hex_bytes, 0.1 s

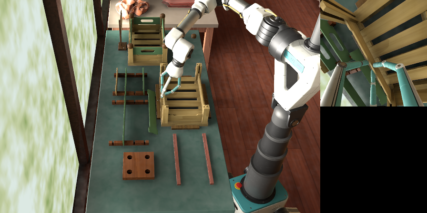R 53 1272 1367, -27 96 0, 55 15 -82, 17, tips 0 -20 200, 3 2 195, -18 9 200. Base. Camera 1328, 2 71 71, 100 -2 0

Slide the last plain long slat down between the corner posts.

7F97FD7FE800800800E6D8007E98028148078077F3800800800800800
